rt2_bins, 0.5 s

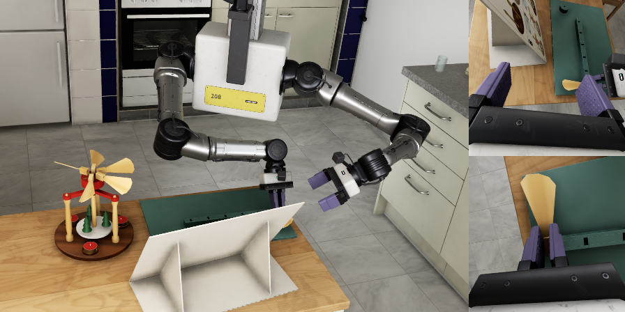R 346 207 57, 47 25 -85, 48 -88 0, 11. L 485 322 212, 27 -79 -55, -93 -35 5, 94. Base. Camera 1898 264 1101, -86 -12 -50, -18 98 9

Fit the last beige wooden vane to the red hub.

0 144 93 188 129 126 104 239 128 128 128 128 128 128 0 128 128 128
